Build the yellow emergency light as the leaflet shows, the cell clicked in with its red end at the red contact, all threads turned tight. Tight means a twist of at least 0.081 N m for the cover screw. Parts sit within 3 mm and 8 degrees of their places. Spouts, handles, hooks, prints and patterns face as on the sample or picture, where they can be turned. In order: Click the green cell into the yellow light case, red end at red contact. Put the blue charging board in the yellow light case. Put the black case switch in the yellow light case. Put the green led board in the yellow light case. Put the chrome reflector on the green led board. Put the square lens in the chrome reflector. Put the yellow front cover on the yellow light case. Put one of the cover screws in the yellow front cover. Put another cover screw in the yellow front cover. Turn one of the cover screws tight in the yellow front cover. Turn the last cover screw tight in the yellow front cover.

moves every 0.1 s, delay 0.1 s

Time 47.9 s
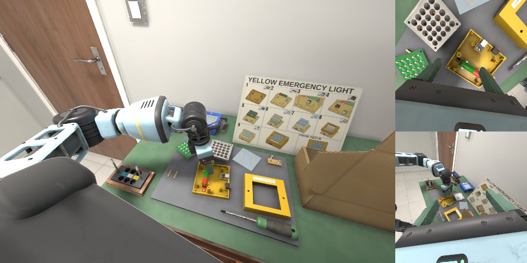C541 R571521281443535574562459567110e631563203 L502619342523597507527501404089e413570329

L464500543505475490500
L469501536505479492500
L475503528504484494500e479495490
L484504518503490496500
L492503510502495498500
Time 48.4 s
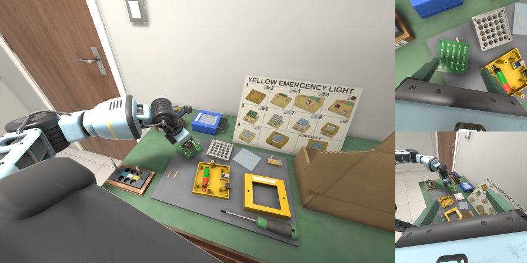C541 R571521281443535574562459567110e631563203 L485620362532591526563500422100e395568321

L497502504501498500500
L499501501500499500500
hold
hold
L502502501
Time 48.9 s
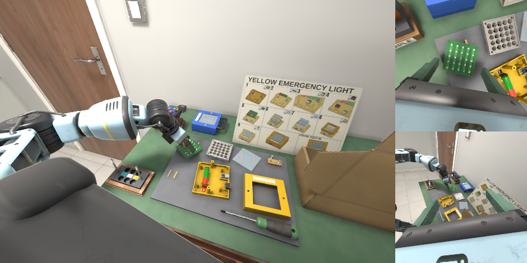C541 R571521281443535574562459567110e631563203 L482620365532590529567500426100e393568320

L504505503
L506509506
L507511508
L507513508
L506514507
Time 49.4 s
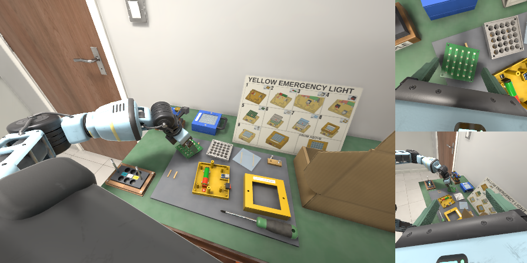C541 R571521281443535574562459567110e631563203 L485624368532590529567500426100e396570322

L505513505
L503510502
L501506501
L500503500
L500502500
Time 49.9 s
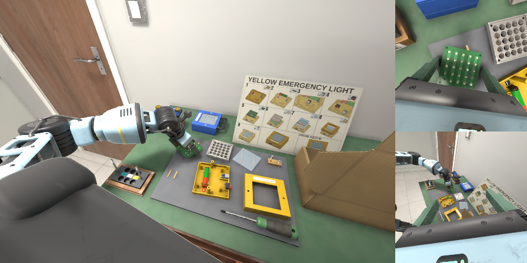C541 R571521281443535574562459567110e631563203 L487630370532590529567500426100e399573322

hold
hold
L500500500500500500489
hold
hold
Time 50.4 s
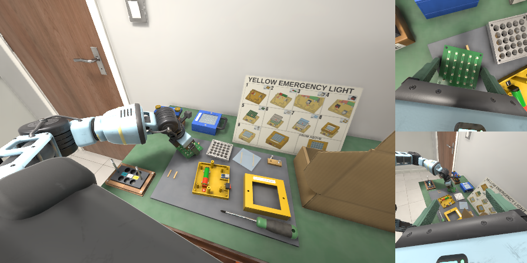C541 R571521281443535574562459567110e631563203 L487630370532590529567500426091e399573322

hold
hold
L500500500500500500497
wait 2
L500494500
L500489499
L501482497500498500500
L504478493500496500500
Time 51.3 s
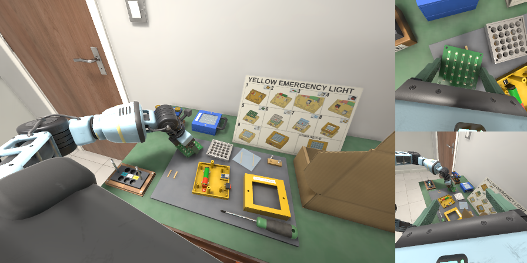C541 R571521281443535574562459567110e631563203 L487627369532590529567500426091e399572322

L511478484500492500500
L517482474500487500500
L524489462500481500500
L529495454500477500500e534509511
L531500450500476500500
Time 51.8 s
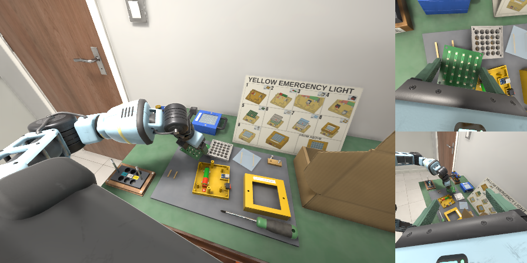C541 R571521281443535574562459567110e631563203 L495618355524590536583500444091e404572325

L530500451500476500500
L525503456500478500500
L520502465500483500500e543508504
L514502477500488500500e530499504
L508502487500493500500e518496503
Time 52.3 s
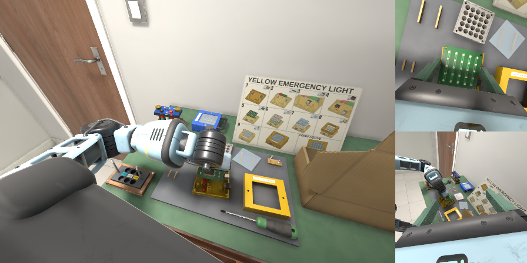C541 R571521281443535574562459567110e631563203 L509619333509590543598500479091e428579329

L503502494
hold
hold
hold
L498501500
L496502500
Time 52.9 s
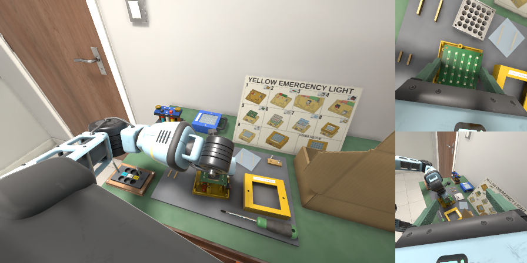C541 R571521281443535574562459567110e631563203 L510619331507590543598500483091e433578330

L495503500
L495503500
L495502500
L496502500
L498503500
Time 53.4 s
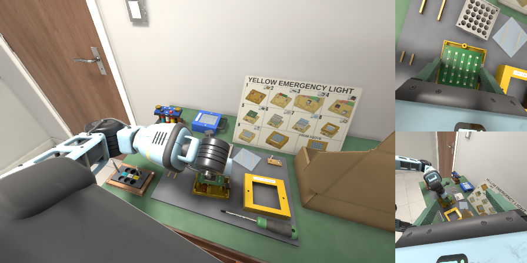C541 R571521281443535574562459567110e631563203 L507621331507590543598500483091e431579330

L499504500
L500505500
L500505500
L500505500
L500505500
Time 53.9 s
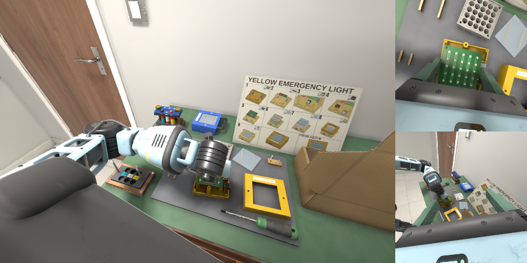C541 R571521281443535574562459567110e631563203 L507623331507590543598500483091e430580329

L500506500
L500506500
L500505500
L500504500
L500500500
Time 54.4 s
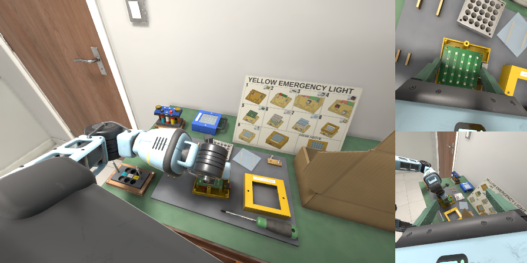C541 R571521281443535574562459567110e631563204 L507625331507590543598500483091e430581329

hold
hold
hold
hold
hold
L500500500500500500507
